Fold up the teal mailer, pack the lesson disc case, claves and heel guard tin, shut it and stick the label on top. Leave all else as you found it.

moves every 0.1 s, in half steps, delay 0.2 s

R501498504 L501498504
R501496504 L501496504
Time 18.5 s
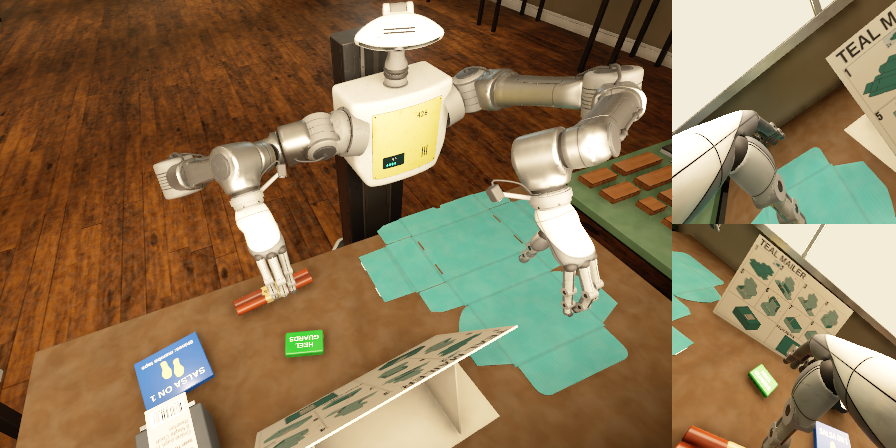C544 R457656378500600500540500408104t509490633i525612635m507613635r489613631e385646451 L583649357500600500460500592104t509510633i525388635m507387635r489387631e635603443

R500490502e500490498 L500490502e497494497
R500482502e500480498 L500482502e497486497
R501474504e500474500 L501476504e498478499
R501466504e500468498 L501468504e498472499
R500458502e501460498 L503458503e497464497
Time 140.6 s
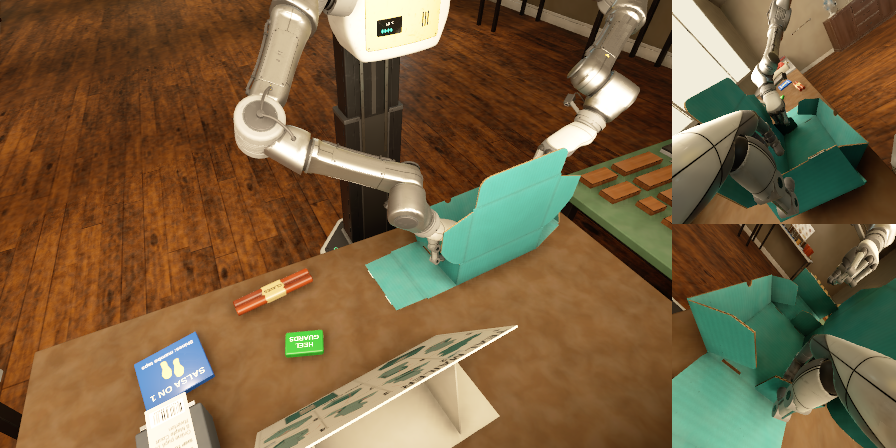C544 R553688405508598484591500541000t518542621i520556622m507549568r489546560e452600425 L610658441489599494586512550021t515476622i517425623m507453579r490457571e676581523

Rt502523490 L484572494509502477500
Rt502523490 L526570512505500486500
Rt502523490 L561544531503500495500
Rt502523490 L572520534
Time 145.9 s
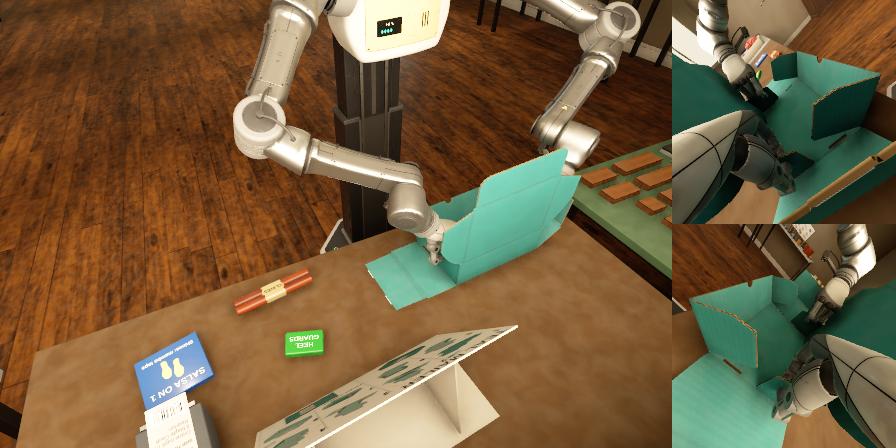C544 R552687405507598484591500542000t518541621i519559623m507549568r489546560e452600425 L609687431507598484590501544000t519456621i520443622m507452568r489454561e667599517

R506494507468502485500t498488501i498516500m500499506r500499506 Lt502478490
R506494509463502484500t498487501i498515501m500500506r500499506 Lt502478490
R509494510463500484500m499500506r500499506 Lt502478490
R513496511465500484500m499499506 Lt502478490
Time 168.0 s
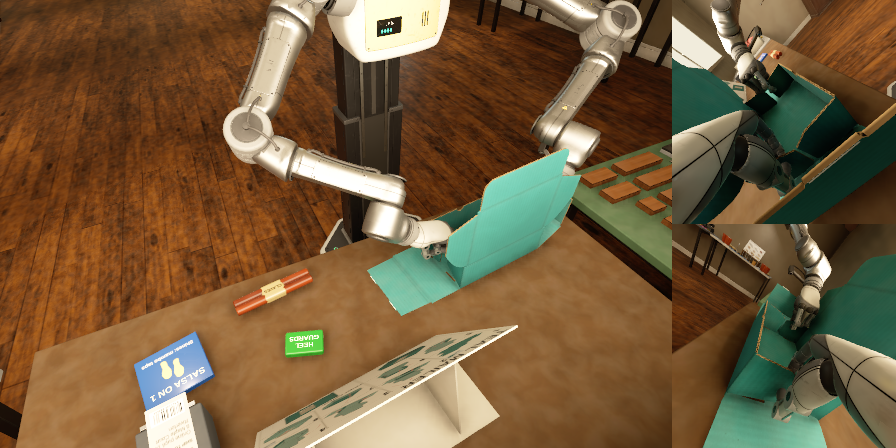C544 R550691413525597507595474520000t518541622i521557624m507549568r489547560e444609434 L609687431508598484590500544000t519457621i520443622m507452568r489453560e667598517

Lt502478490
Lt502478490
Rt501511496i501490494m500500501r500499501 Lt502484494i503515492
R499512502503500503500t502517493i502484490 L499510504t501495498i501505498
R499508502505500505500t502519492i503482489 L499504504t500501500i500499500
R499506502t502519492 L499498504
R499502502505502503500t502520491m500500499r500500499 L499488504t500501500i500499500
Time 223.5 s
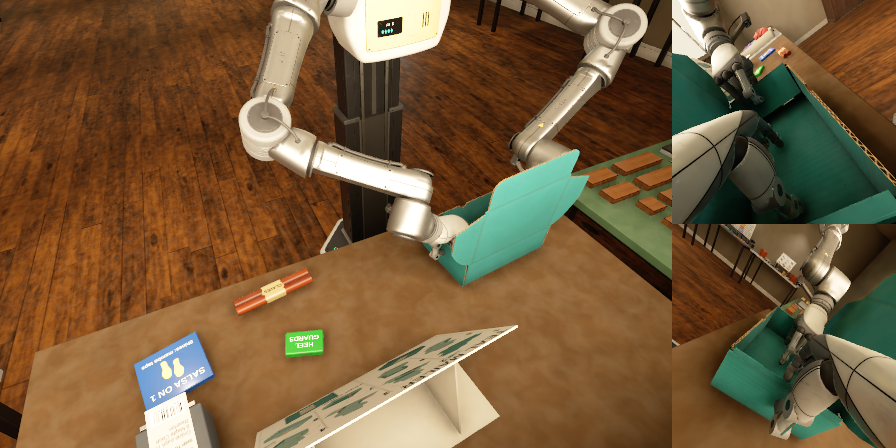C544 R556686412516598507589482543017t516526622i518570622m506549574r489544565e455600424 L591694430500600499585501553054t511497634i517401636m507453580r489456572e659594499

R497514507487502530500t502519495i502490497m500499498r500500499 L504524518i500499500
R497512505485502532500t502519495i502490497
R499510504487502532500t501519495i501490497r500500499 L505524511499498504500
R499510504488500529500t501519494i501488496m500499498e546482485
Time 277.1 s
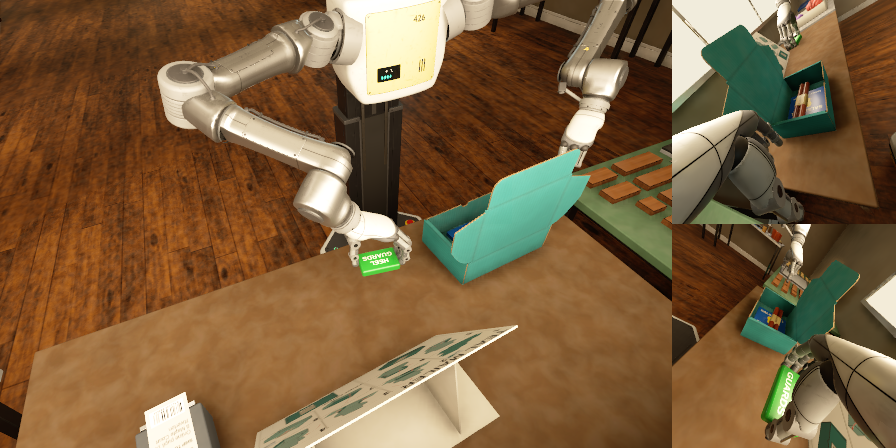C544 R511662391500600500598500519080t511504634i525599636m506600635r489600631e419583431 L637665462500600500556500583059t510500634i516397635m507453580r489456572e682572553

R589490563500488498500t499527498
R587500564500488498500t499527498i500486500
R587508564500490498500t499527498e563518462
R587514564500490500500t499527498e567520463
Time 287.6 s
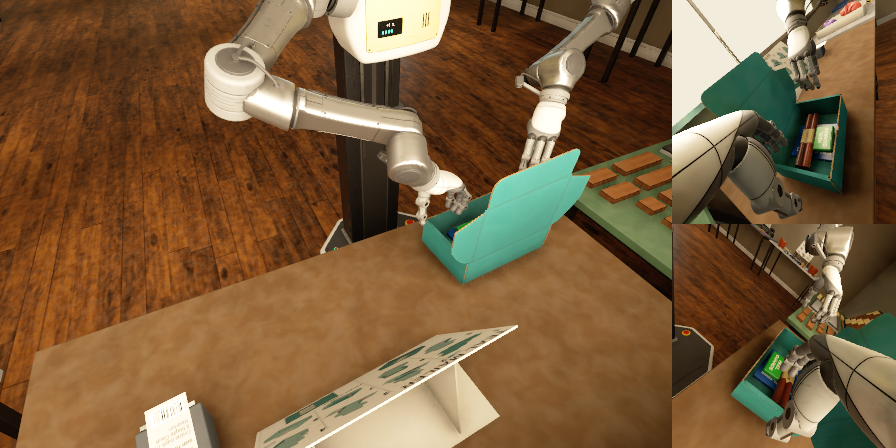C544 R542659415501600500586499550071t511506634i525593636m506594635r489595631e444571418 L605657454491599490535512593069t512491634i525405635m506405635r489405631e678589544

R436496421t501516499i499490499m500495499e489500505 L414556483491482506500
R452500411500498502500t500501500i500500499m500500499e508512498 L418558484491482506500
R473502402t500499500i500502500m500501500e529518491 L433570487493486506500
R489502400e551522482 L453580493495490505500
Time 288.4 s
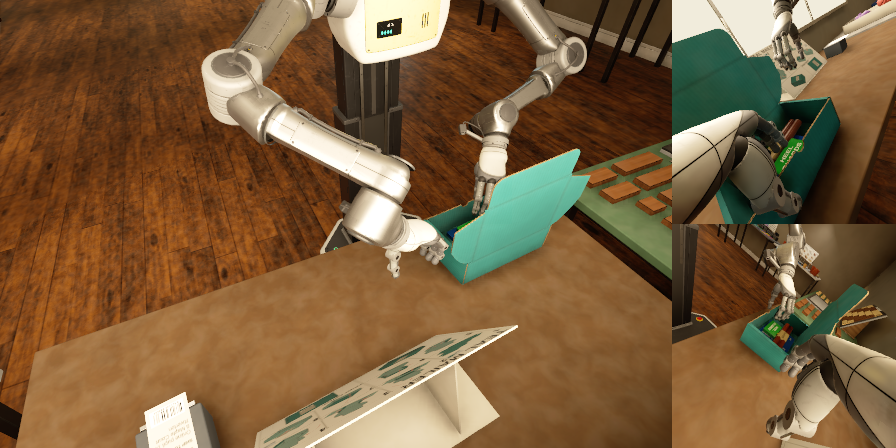C544 R527660376501600501585499553069t512509634i525593636m506594635r489595631e452575417 L581681448487597481517521596070t512492634i525406635m506406635r489406631e655627542

R516502422504502489500
R521504450510506481500
R522506489512506474500
R524506521516506472500
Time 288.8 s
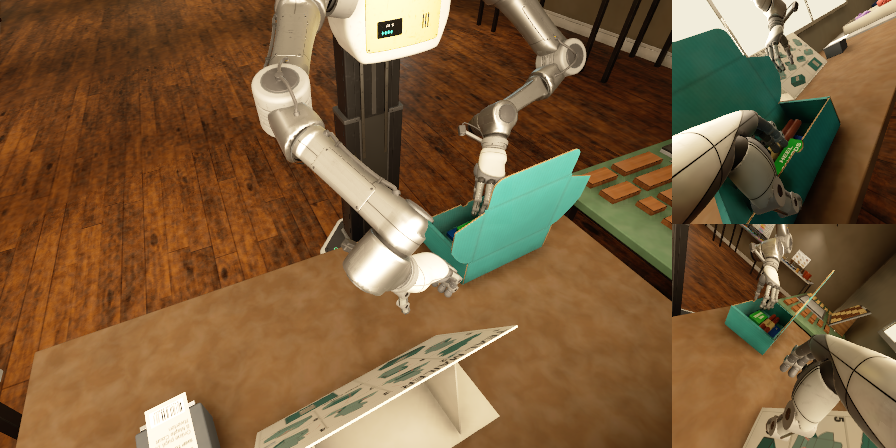C544 R530661358510599506585488551069t512508634i525593636m506594635r489595631e476582414 L581681448487597481517521596070t512492634i525406635m506406635r489406631e655627542

R521506536515506470500
R522504542515508470500
R523504544517508469500
R528508547517506469500
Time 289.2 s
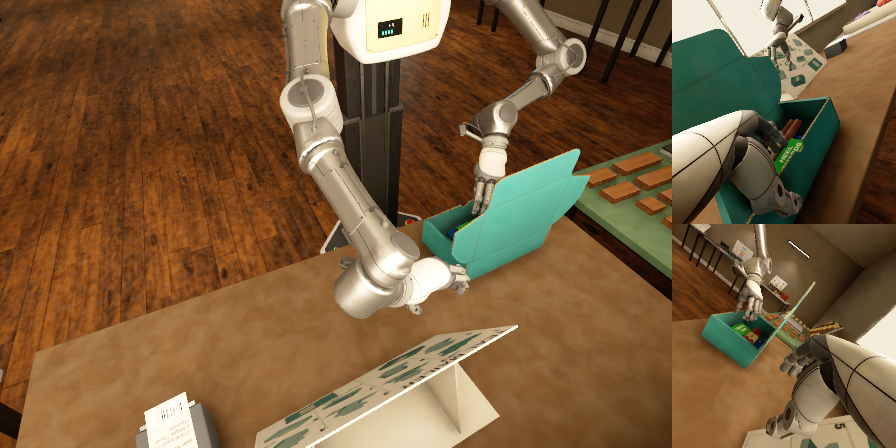C544 R537662364532593516582464545069t512508634i525593636m506594635r489595631e479589416 L581681448486597481517521596070t512492634i525406635m506406635r489406631e655627542

R542522554512504474500
R558536562509502486500
R547530551504502493500
R522512525
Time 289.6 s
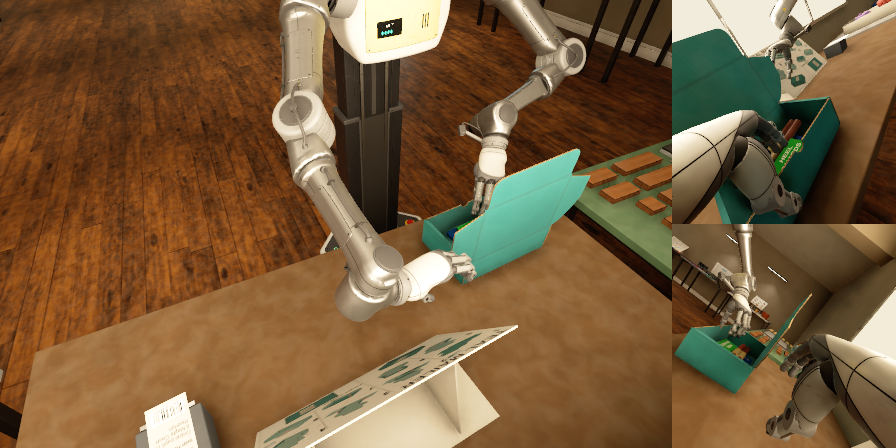C544 R546667374548584524575446538069t512508634i525593636m506594635r489595631e475599420 L581681448487597481517521596070t512492634i525406635m506406635r489406631e655627542

hold
hold
L500500502
R499498504
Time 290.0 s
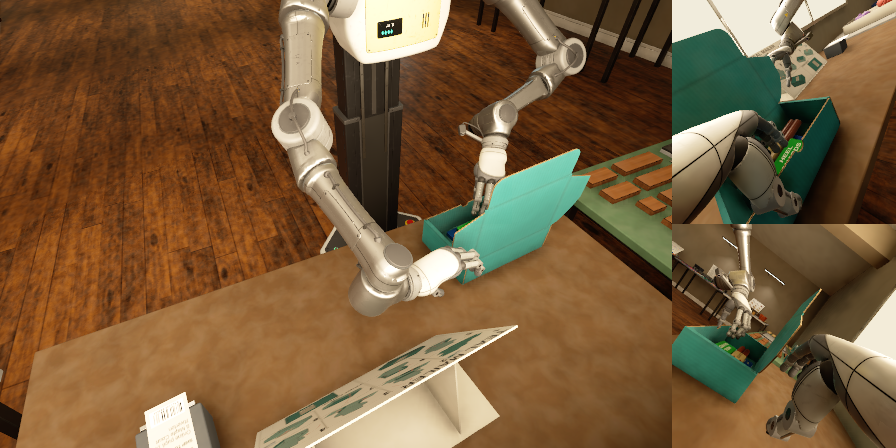C544 R549669377549584524575445537069t512508634i525593636m506594635r489595631e474601421 L581681448487597481517521596070t512492634i525406635m506406635r489406631e655627542

hold
R499496506
R499496506
hold
hold
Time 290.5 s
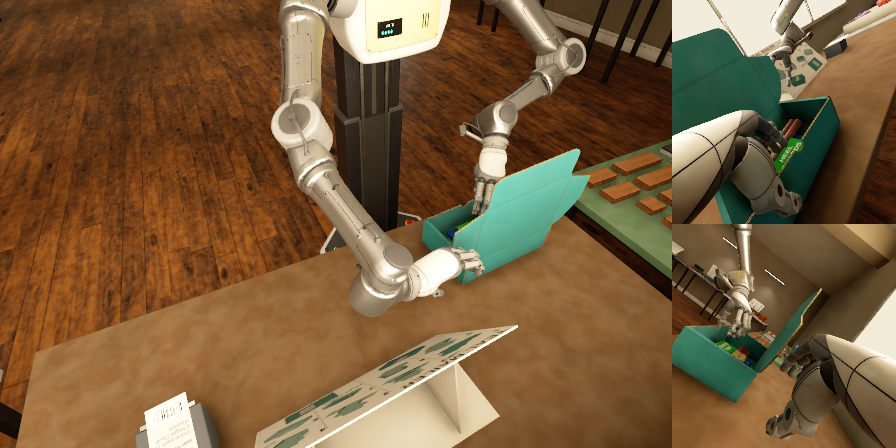C544 R549669377549584524575445537069t512508634i525593636m506594635r489595631e474601421 L581681448487597481517521596070t512492634i525406635m506406635r489406631e655627542

hold
R501496504e512510505
Re509522512
Re510526514 L499498502
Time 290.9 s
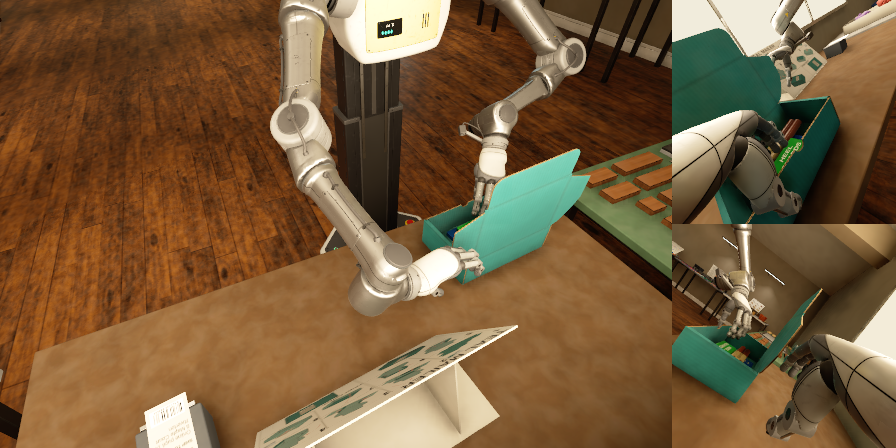C544 R549669377549584524575445537069t512508634i525593636m506594635r489595631e474602422 L581681448487597481517521596070t512492634i525406635m506406635r489406631e655627542

Re511526514
Re516526515
hold
hold
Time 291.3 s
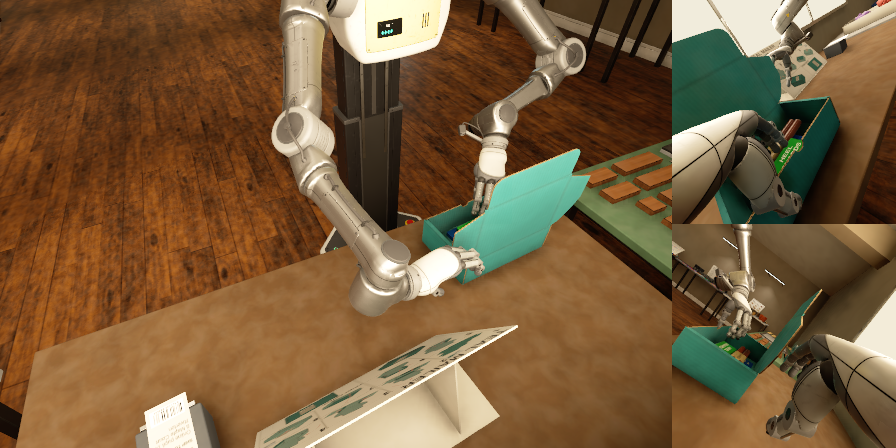C544 R549669377549584524575445537069t512508634i525593636m506594635r489595631e474606424 L581681448487597481517521596070t512492634i525406635m506406635r489406631e655627543

hold
L499520502
L499538502
L499542502
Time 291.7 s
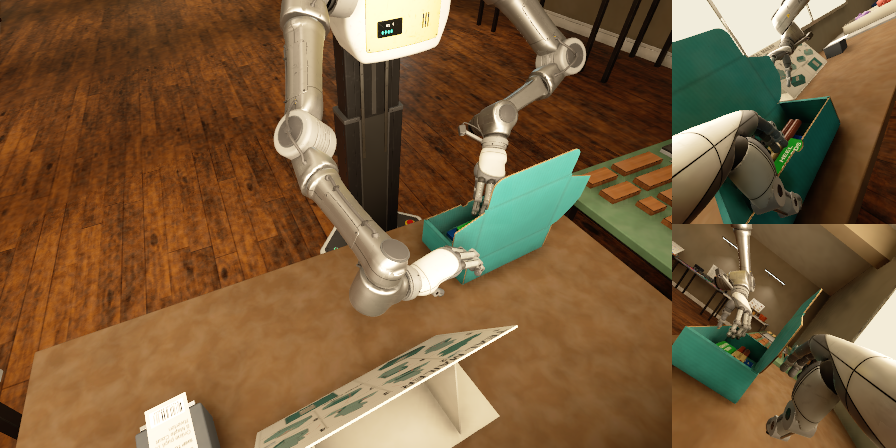C544 R549669377549584524575445537069t512508634i525593636m506594635r489595631e474609426 L581683448487597481517521596070t512492634i525406635m506406635r489406631e655627543

R497496507 L499534502e488512503
R489498521498502500500 L500528502
R478498538498506500500 L501524504
R470498546498514499500 L499524504
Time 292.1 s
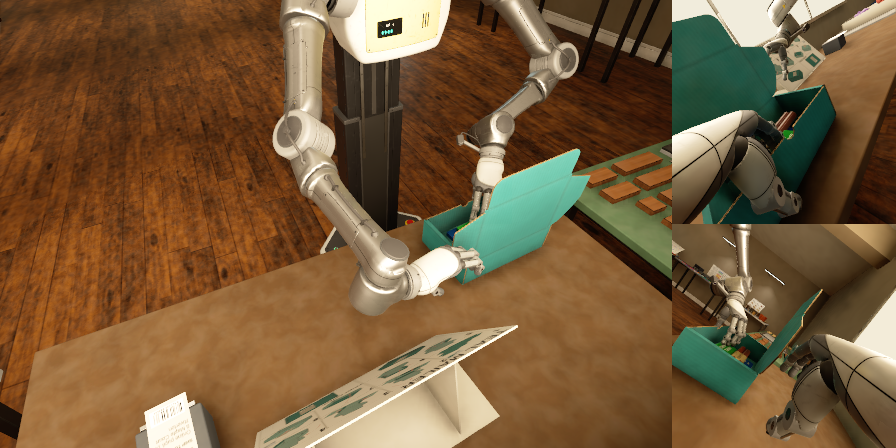C544 R549669378549584524575445537069t512508634i525593636m506594635r489595631e474609426 L580689448486597480517522596070t512492634i525406635m506406634r489406631e652630544

R468498547495520495500 Lm500501503
R470498548494526493500i500501500 Lm500502504
R474496547494528493500i501501500
R484496535495518495500
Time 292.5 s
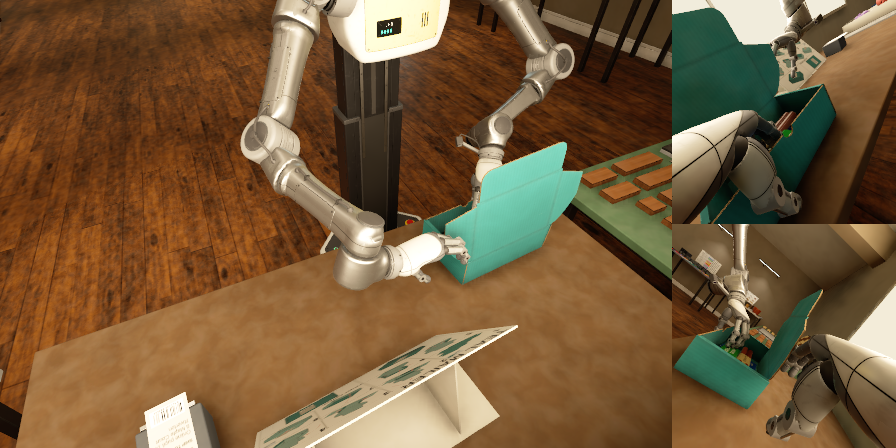C544 R542669388553584513579446528069t512508634i524593636m506594635r489595631e448618438 L580689448487597478517524595070t512492634i525406635m507405633r489406631e651631546

Lm499502504
Ri502500500 Lm499502504
Ri502500500 Lm499502504
R501498506500502498500i502500500 Lm499502505
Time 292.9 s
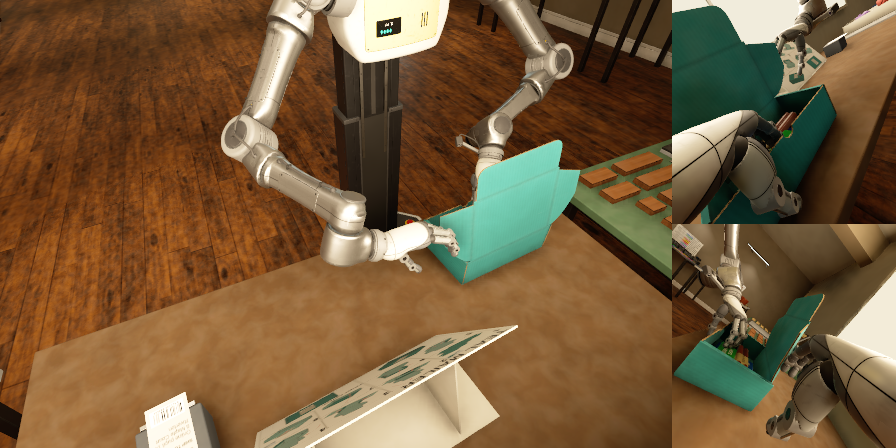C544 R540668392555583507580445523069t512508634i524594636m506594635r489595631e440620444 L580689448487596477517525595070t512492634i525406635m507406634r489406631e651632546

R498494527497514495500
R498490552492526492500 Lm500501504
R507486566490530492500i502502500 L501524506
R522482567490526492500 Lm500500503
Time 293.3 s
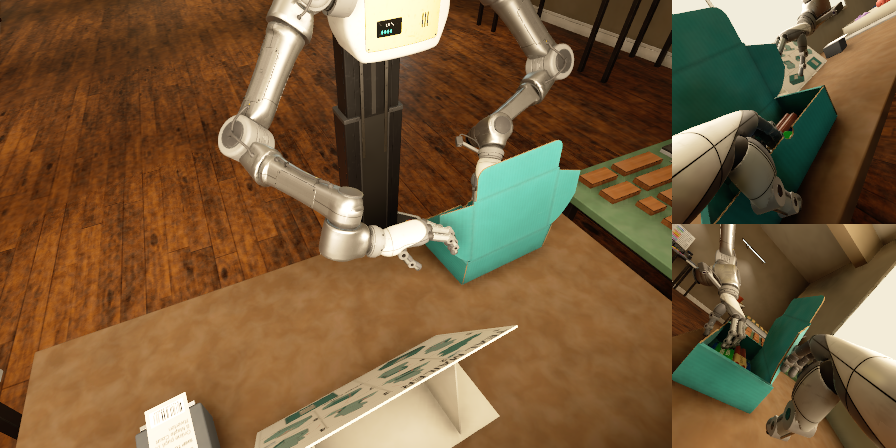C544 R540667396558582499581443516069t512508634i525592636m506594635r489595631e432622451 L580689448487596477517525595069t512492634i525406635m506407635r489406631e651632546

R538482557492518492500i502503499 Lm500500503
R552484545496512493500
R561488531i501504500
R567488515i501504500
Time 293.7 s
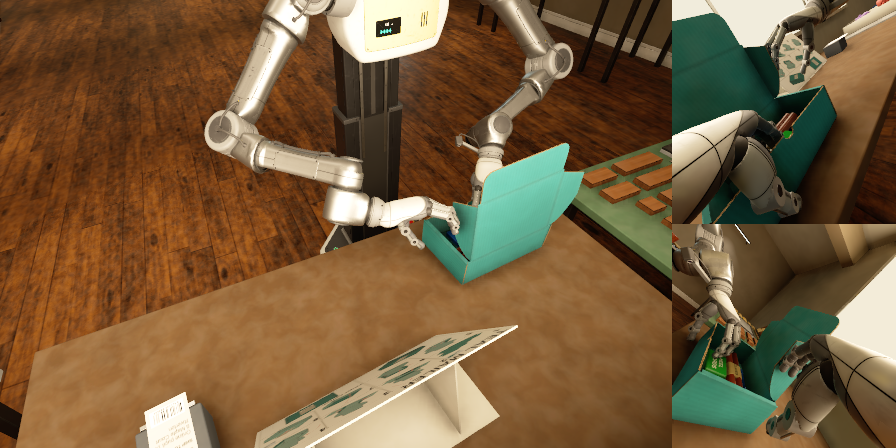C544 R547664408560579486580440506069t512508634i526592635m506594635r489595631e426623458 L580689448487596477517525595070t512492634i525406635m506406636r489406631e651632546

R569492498i500502500
R568496482i499499500m501502500
R562500467i498498500
R552500461
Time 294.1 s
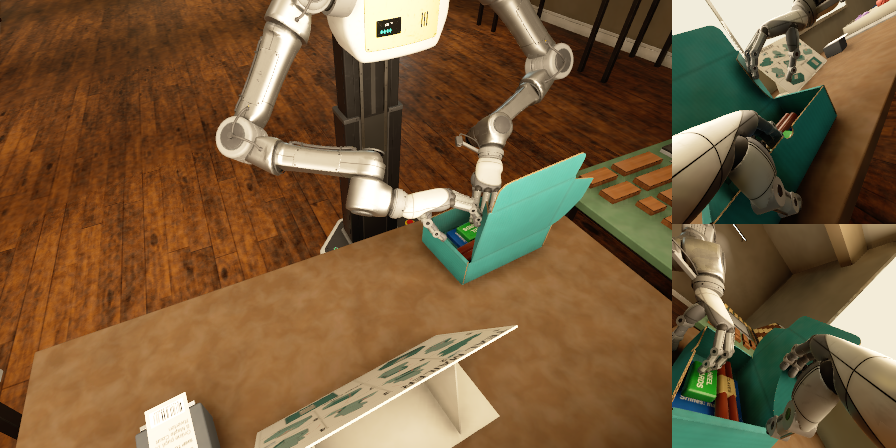C544 R561662408561578486579439506070t512508634i526596635m506593635r489592631e435626454 L580689448487596477517525595070t512492634i525406635m507405636r489406631e651632546

R531498474r499504500 Lm500502502
hold
Rr499504501
Rr499504501
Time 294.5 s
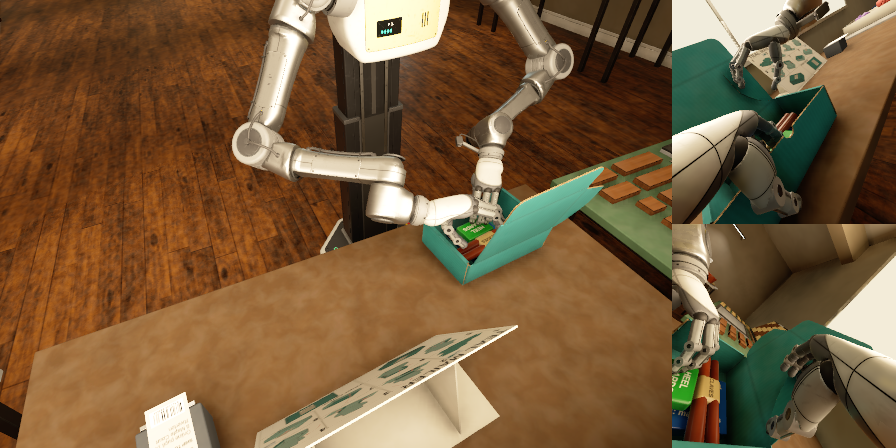C544 R568662403561578486579439506070t512508634i525594635m507594635r489593631e443627449 L580689448487596477517525595070t512492634i525406635m507405636r489406631e651632546

R501500498 Lm499503502
Rr499504500
Lm499504502
hold
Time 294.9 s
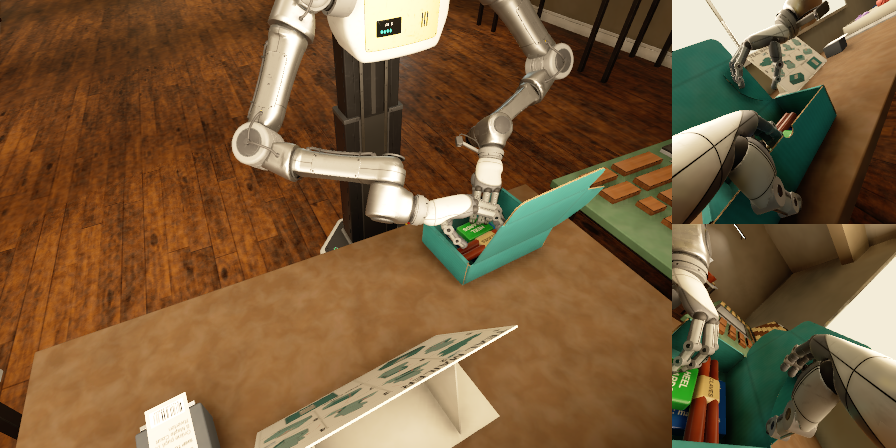C544 R568662403561578486579439506070t512508634i525594635m507594635r489594632e443627450 L580689448487596477517525595070t512492634i525406635m507405635r489406631e651632546

hold
R497500503 Lm499504502
R475500524500500502500 Lm499505502
R451498545501498504500
R442496542503492514500r499500500
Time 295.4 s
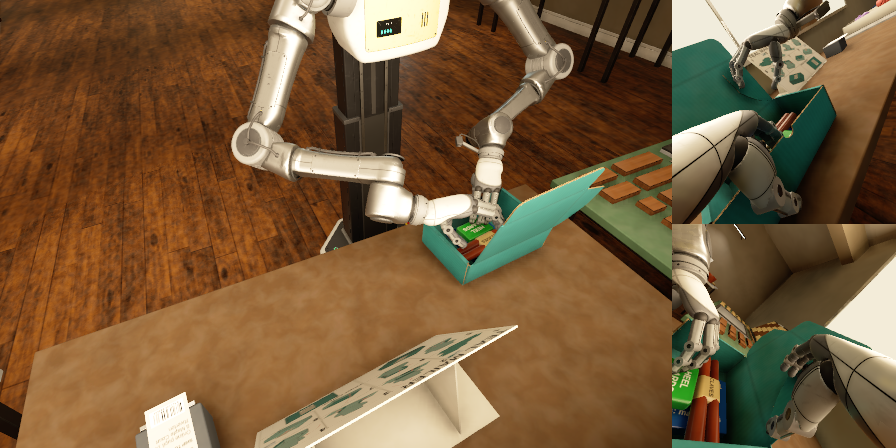C544 R566662404561578486579440506070t512508634i525594635m507594635r489597632e440627451 L580689448487596477517525595070t512492634i525406635m506405635r489406631e651632546

R446492525507486521500r499499500
R450492508508482527500
R452490497509482529500r500498499 Lm500506502
R452488487509484531500
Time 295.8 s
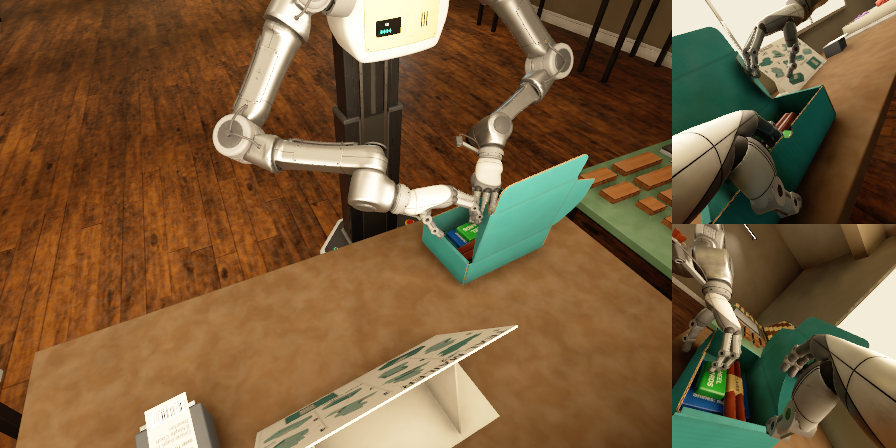C544 R553661411551586493586450512070t512508634i525594635m507594635r488597632e431620450 L580689448487596477517525595070t512492634i525406635m506405635r489406631e651631546

R451488483507484531500r501498500 Lm500506503
R455490492505490532500
R461490509504498534500
R468490528502506534500
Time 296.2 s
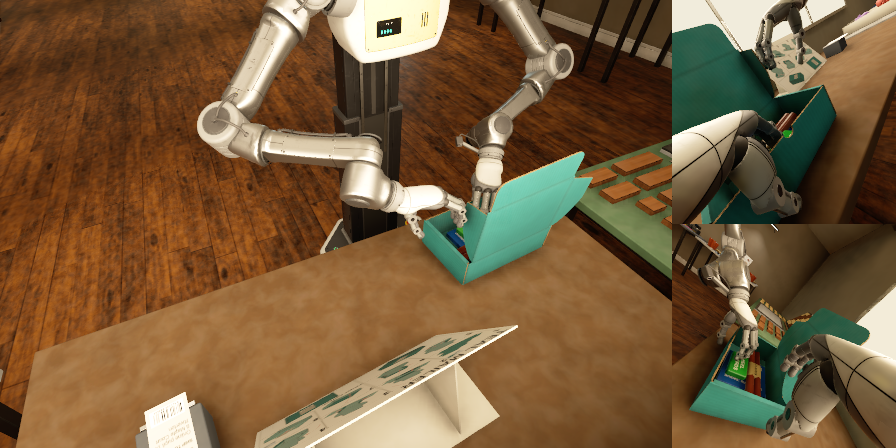C544 R544660408534594500592467518070t512508634i525594635m507594635r488595631e429611443 L580689448487596477517525595070t512492634i525406635m507405635r489406631e651631546

R475488541502512533500 Lm499506502
R481490548501514531500
R482492543500514527500
R488494526500508516500
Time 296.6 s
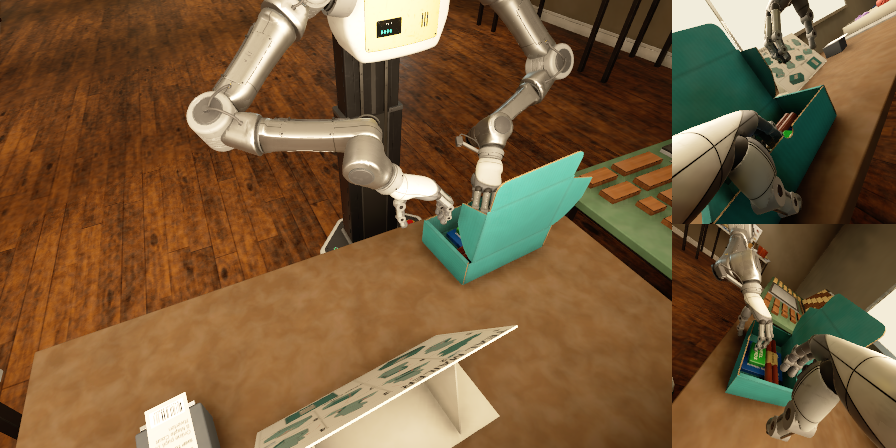C544 R535658416508600501599492511070t512508634i525594635m507594635r488594631e425603440 L580689448487596477517525595070t512492634i525406635m506405635r489406631e651632546

R496498509499502506500 Lm500507502
R502500501500500502500
hold
hold
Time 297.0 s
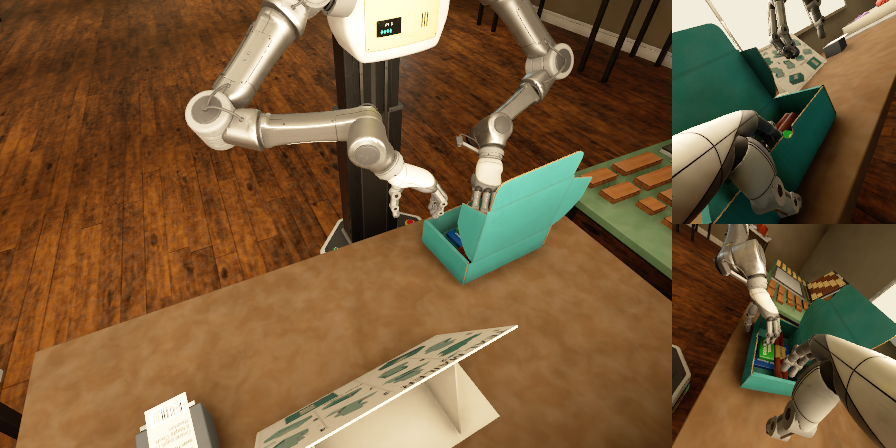C544 R534657419500600500600500507070t512508634i525594635m507594635r488594631e425603440 L580689448487596477517525595070t512492634i525406635m507405635r489406631e651631546

hold
Lm499507502
R500500498
R501500496 Lm499508502
R501500498
hold
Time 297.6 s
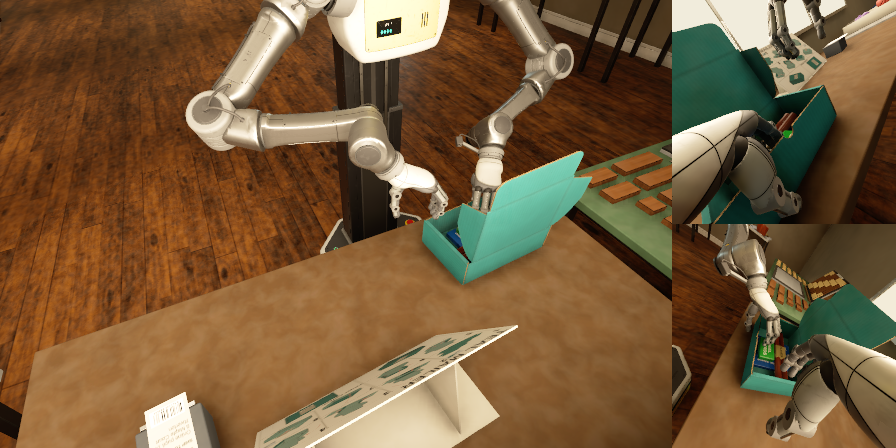C544 R534657419500600500600500507070t512508634i525594635m507594635r488594631e425603440 L580689448487596477517525595070t512492634i525406635m506405635r489406631e651632546

hold
R527514518501514496500 L501480506
R554528537502526489500 L503438505
R565534548503532485500 L506406501506502501500m500502500e548444460
R566530552503534485500 L517402504502506500500m501495499e556432468
